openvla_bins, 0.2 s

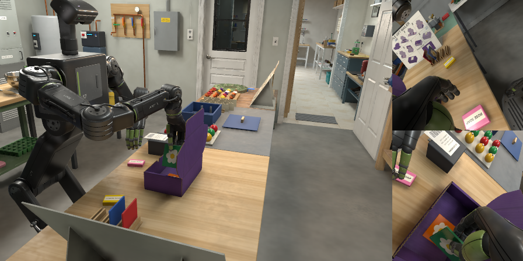R -94 69 1166, -10 99 -7, 32 10 94, 0, tips 16 38 124, 21 55 125, 3 52 125, -12 49 121, -28 49 109. L -279 55 1315, -3 94 34, 10 -34 94, 68, tips 15 -5 125, 21 -88 126, 4 -88 125, -12 -89 121, -27 -89 109. Base. Camera 617, 3 -94 -34

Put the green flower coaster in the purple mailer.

128 159 140 111 122 133 1 128 128 128 128 128 128 128 128 128 128 128 128 128 128 128 128 128 128 128 128 128 182 128 128 128 128 128 128 128 128 128 128 128 128 128 128 128 128 128 128
